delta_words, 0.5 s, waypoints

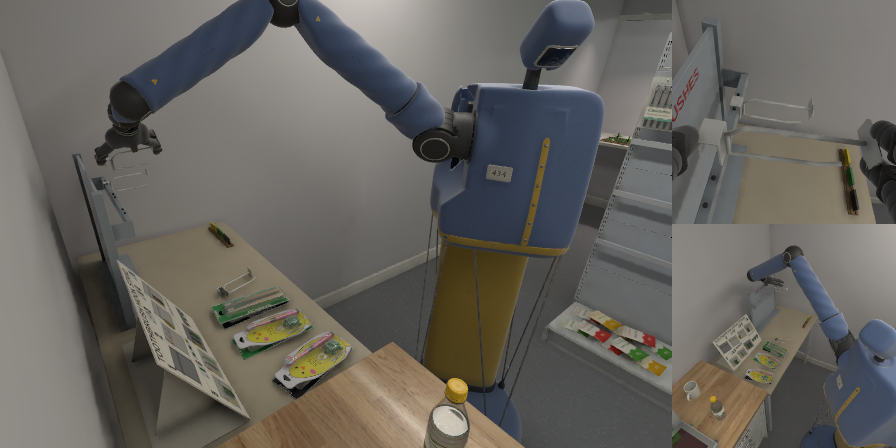R -635 305 1129, -44 58 69, 77 -15 62, 136, tips 0 -80 178, 15 80 179, -15 76 179. Base. Camera 1582, 1 43 90, 100 -2 0

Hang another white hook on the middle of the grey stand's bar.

R right 8 down 54 near 13 tipaway 0 close 14t500529503i500475504m500480502 B500500500
